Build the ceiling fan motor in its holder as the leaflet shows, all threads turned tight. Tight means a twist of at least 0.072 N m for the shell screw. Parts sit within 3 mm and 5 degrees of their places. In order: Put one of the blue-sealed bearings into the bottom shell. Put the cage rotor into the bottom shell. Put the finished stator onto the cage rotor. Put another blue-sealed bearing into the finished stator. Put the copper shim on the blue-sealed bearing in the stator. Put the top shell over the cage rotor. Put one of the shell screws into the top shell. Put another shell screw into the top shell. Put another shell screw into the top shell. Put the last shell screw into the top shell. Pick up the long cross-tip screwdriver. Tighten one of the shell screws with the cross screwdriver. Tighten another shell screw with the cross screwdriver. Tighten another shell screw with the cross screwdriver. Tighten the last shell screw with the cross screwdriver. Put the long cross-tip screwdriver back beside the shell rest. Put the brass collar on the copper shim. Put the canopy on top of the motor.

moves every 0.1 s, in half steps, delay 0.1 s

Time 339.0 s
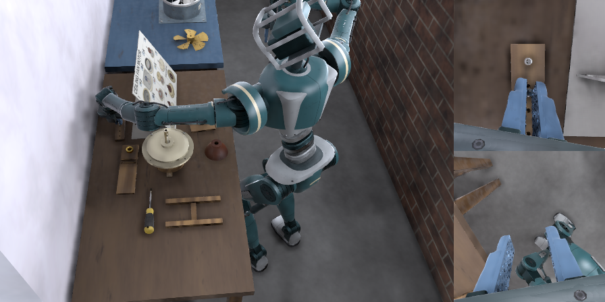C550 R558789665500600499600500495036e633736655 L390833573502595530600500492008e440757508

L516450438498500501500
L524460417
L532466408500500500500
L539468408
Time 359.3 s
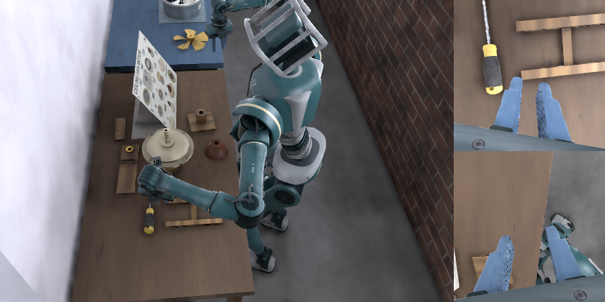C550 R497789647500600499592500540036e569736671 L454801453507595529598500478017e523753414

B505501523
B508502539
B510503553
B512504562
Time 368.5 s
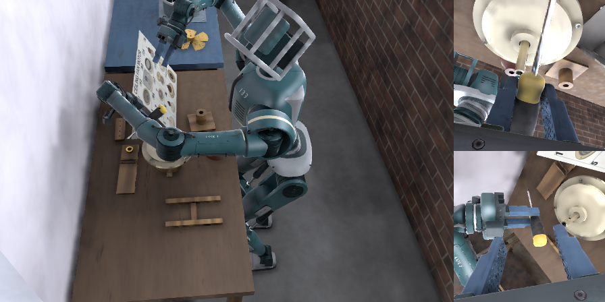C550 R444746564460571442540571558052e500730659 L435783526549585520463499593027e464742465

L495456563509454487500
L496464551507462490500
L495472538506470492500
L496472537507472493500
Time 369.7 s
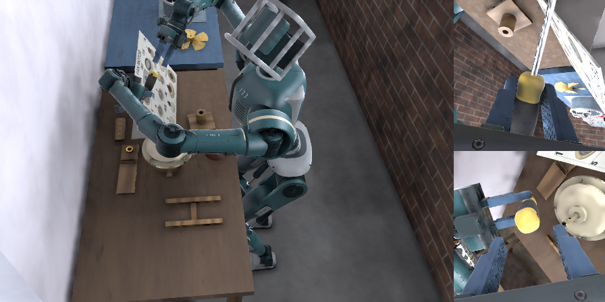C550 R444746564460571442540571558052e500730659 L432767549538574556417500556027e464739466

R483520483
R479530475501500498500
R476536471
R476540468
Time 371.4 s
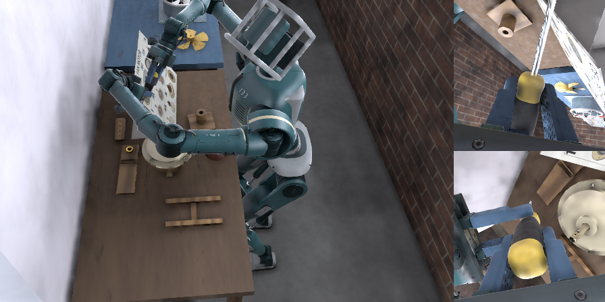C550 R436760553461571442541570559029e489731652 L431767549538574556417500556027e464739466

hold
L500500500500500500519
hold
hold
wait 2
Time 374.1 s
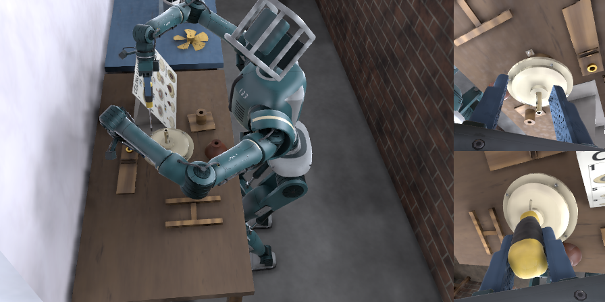C550 R434767548504594466491534593028e472729630 L434769476515596523417499556046e487734426

R493512493521466505500 L511518395482500512500
R493510493520468507500 L510518397482500512500
R495512494520468507500 L509518401482500512500
R492512494519468508500 L509516405483500510500e545506471
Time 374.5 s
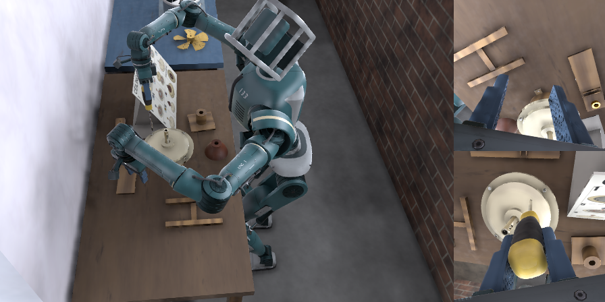C550 R433770546506598483466518592028e468727620 L436773453506599510417499556046e498737416

R492514494516470509500 L507512424487500508500
R493514495514474508500 L506508450490500507500
R493516495511478508500 L503504472
R493514495510482507500 L500502490
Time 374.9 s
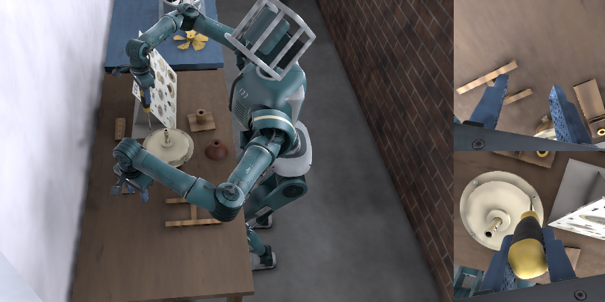C550 R431773545503600496446505584028e466726613 L438775438500600501417500556046e506738411

R495512497507486505500
R498506499503494502500 L500500500
R500500500
hold
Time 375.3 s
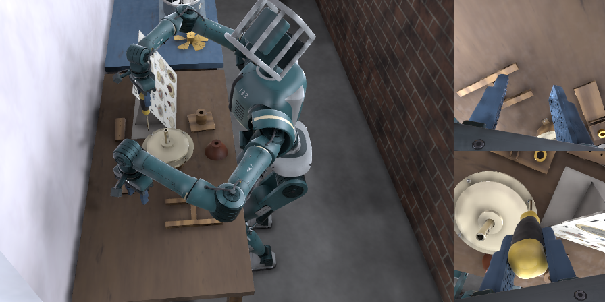C550 R430775544500600500439500579028e465727611 L438776437500600501417500556046e507739411

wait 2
R500500500
R503504500
R504508501
R506508502e502496504
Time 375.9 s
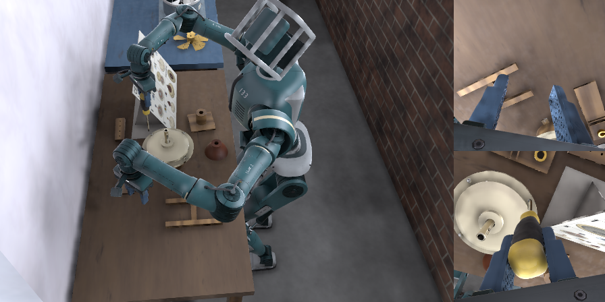C550 R431776544500600500439500579028e465727611 L438776437500600501417500556046e507739411

R507508500
R507508500
R504510501
R503510500
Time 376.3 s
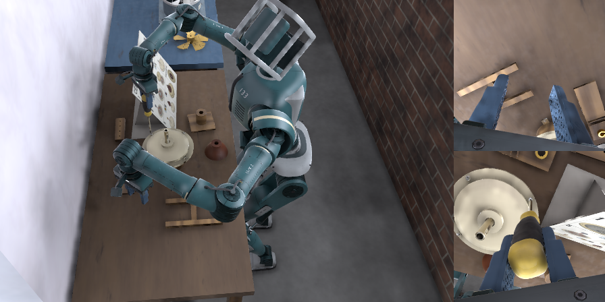C550 R432778544500600500439500579028e465726612 L438776437500600501417500556046e507739411

R501510498
R500510500
R498510499
R496510499
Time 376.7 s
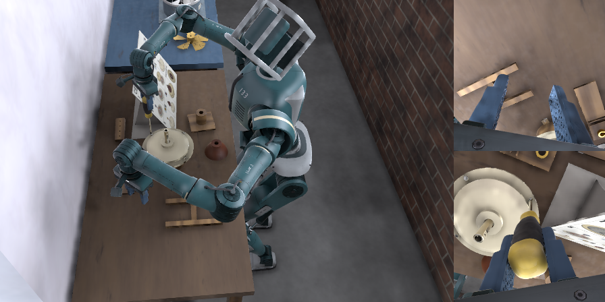C550 R432780544500600500439500579028e465727612 L438776437500600501417500556046e507739411

R500500500
hold
hold
hold
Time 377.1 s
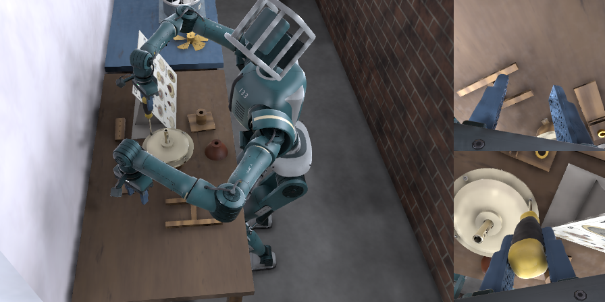C550 R432780544500600500439500579028e465728612 L438776437500600501417500556046e507739411

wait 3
R500504500
R501506498500508500500
R500508497498548499500
R498508496500590497500
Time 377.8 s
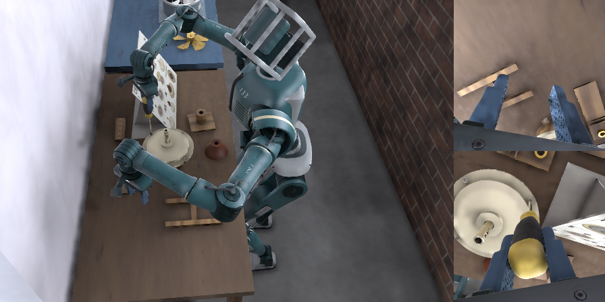C550 R432780544499600500445499584028e465728612 L438775437500600501417500556046e507739411

R498508496500608497500
R498508496498612499500e505484496
R497508498498612499500e507482497
R497508498498614499500e505484496
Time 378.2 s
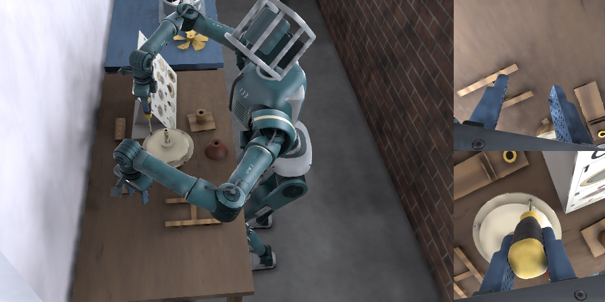C550 R432780544500600500512500599028e466725610 L438776437500600501417500556046e507739411

R497508498498614499500e505486496
R496508499498612499500e505486493
R496508499498612499500e506484495
R496508502498614499500e507484497
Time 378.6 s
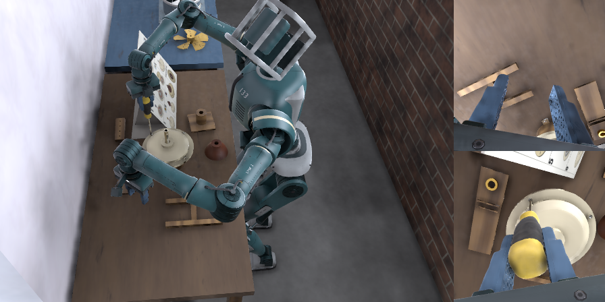C550 R431780544500600501588500547028e467721609 L438776437500600501417500556046e507739411

R498506503498614499500e508482499
R498506503498614499500
R499508502500612500500
R499508502500612500500
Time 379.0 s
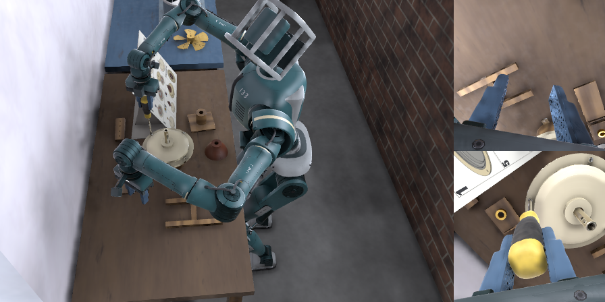C550 R430780544500600500596500474028e469717608 L438775437500600501417500556046e507739411

R500508503498612499500e511476491
R500508503498614499500e514472490
R502508504500614500500e513476489
R502508504501612498500e514476488
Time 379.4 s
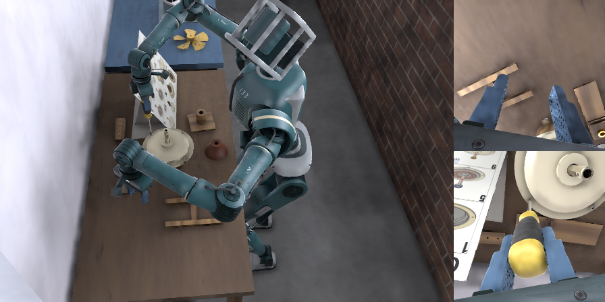C550 R430780545500600500533500406028e471711606 L438775437500600501417500556046e507739411

R503508502500612497500e514474483
R503508502500614497500
R504508501500614497500
R506508499500604497500e506490492
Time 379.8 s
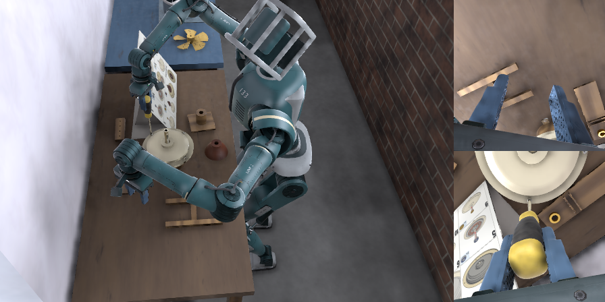C550 R431780545500600500460499408028e475706603 L438775437500600501417500556046e507739411

R506508499501564498500e500502500
R503508500500524497500
hold
hold
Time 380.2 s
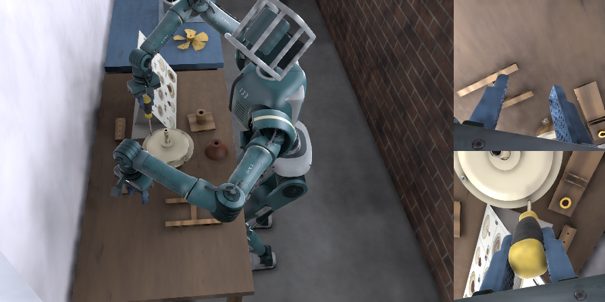C550 R431780545499600500421500439028e476704602 L438776437500600501417500556046e507739411

R500498500498492499500
R497492500500476497500
R496490499501442498500
R497494500500408500500
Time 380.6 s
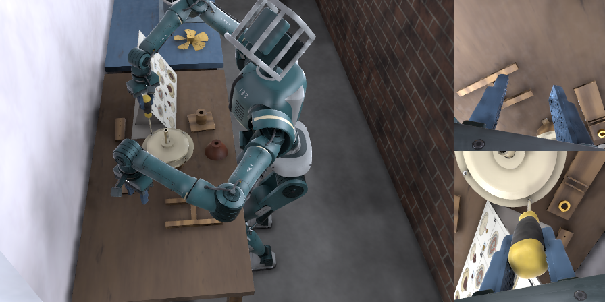C550 R431780545500600500426500433028e475705603 L438776437500600501417500556046e507739411

R498498499499394502500
R497500498499390502500
R497500498499390502500e487522511
R497500498500390500500
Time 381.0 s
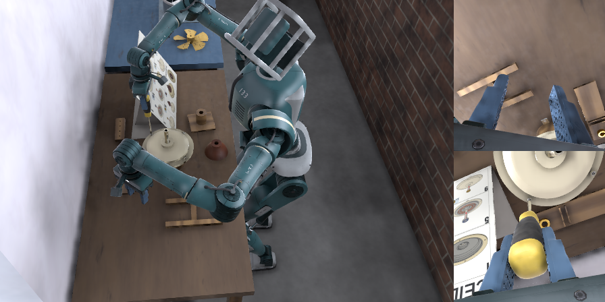C550 R430779545500600500493500400028e472711606 L438775437500600501417500556046e507739411

R500500497500390503500
R500500497500390503500
R501500496500390500500
R501500496500390500500e490518503
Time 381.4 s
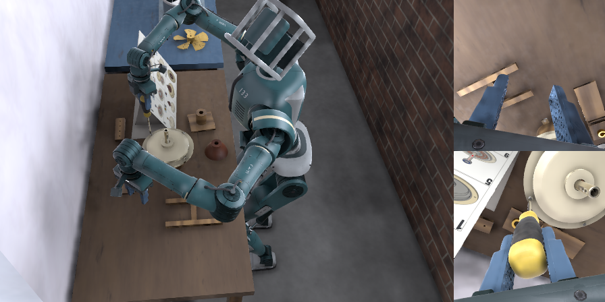C550 R430779544500600500577500436028e469716608 L438775437500600501417500556046e507739411

R502500497500390500500
R504500498500390500500
R504500498499390502500
R504500498499390502500e495514504
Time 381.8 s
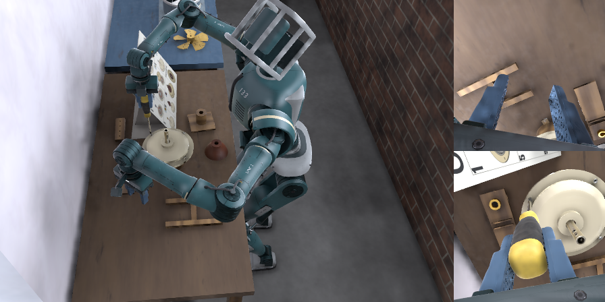C550 R431779544501600500599500515028e467720609 L438776437500600501417500556046e507739411

R504498498502390501500
R506500499502390501500
R504500501500390500500
R503500502500390500500
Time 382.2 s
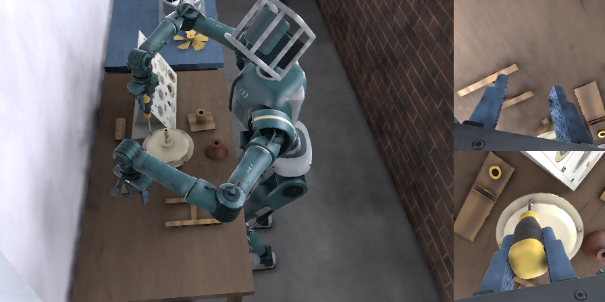C550 R431779543500600500563500578028e466724610 L438776437500600501417500556046e507739411

R503500502499390502500e497512505
R503500502499390502500
R502498504500390503500
R502500504502398501500
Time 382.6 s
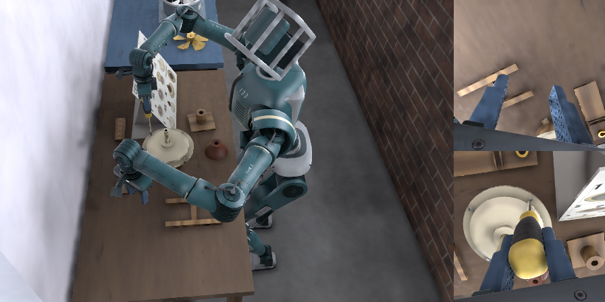C550 R432779544500600499473501596028e465728612 L438776437500600501417500556046e507739411

R502500501500436500500
R500500500500478500500
hold
hold
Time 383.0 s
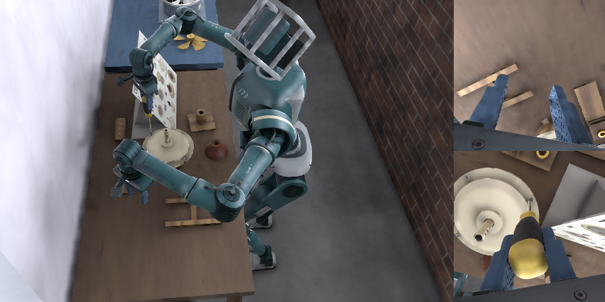C550 R432779544500600499439501579028e464730612 L438776437500600501417500556046e507739411

R500506500
R500512500500508500500
R500510497500548500500e501492496
R498508496501592498500e503486495
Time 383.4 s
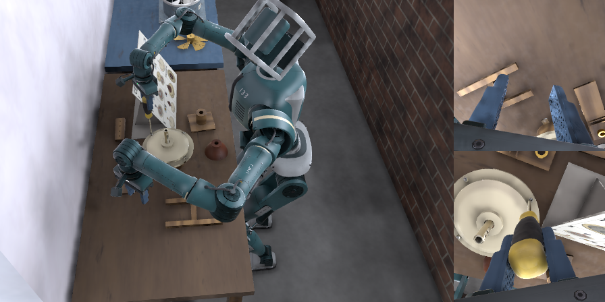C550 R432780544500600500445500583028e464730612 L438775437500600501417500556046e507739411

R498510496500610497500e503486495
R497510498498614499500
R497510498498614499500
R496510499500614497500
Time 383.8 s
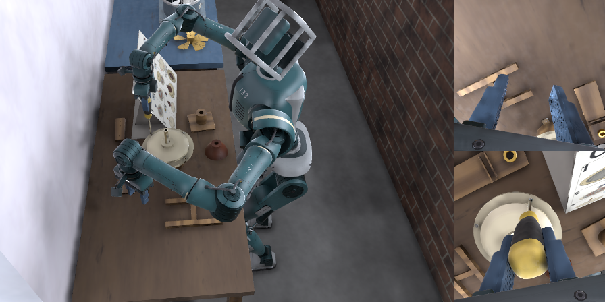C550 R432780544500600500523500597028e465726611 L438775437500600501417500556046e507739411

R496510499500616497500
R496510499500616497500e506482495
R496510499500614497500
R496510502498614499500
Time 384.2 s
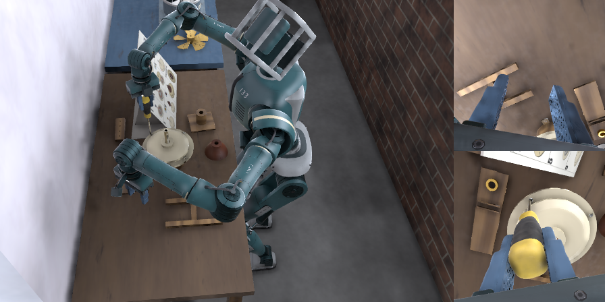C550 R431780544500600500589500545028e466723610 L438775437500600501417500556046e507739411

R496510502498616499500
R496510502498616499500
R498510503498614499500e509478494
R498510503498614499500
